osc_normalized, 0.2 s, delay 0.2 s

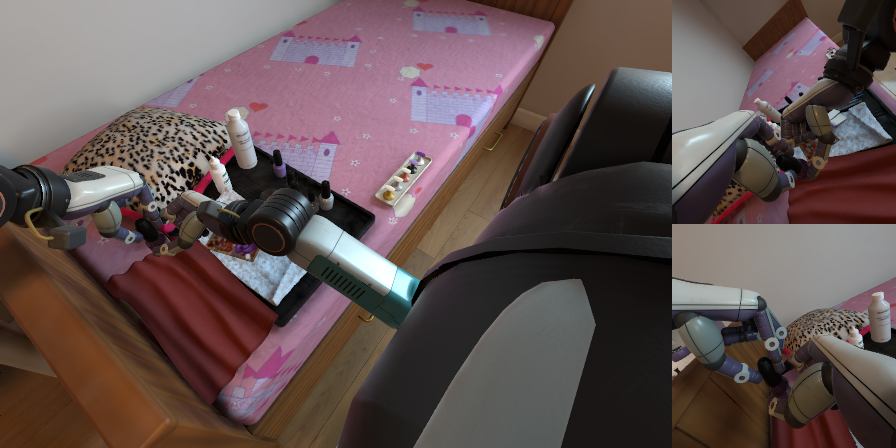R 509 -111 191, 42 79 -45, 88 -47 0, 10, tips 16 26 122, 23 70 124, 7 32 70, -8 28 65, -17 31 57. L 513 -106 226, 3 -1 -100, -34 94 -2, 16, tips 11 -31 122, 23 -60 122, 7 -62 123, -8 -29 64, -17 -31 56. Camera 117 -58 613, 36 -47 -81, -79 -61 0

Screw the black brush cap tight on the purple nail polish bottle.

[0.000, 0.000, 0.000, 0.000, 0.000, 0.000, 0.72, 0.000, -0.006, 0.001, -0.015, -0.001, -0.006, -0.003, 0.009, 0.027, -0.006, 0.009, 0.039, -0.001, 0.005, 0.030, 0.000, 0.000, 0.000, 0.000, 0.000, 0.000, 0.98, 0.006, -0.007, -0.003, 0.000, 0.000, 0.000, 0.000, 0.000, 0.000, 0.000, 0.000, 0.000, 0.000, 0.000, 0.000]
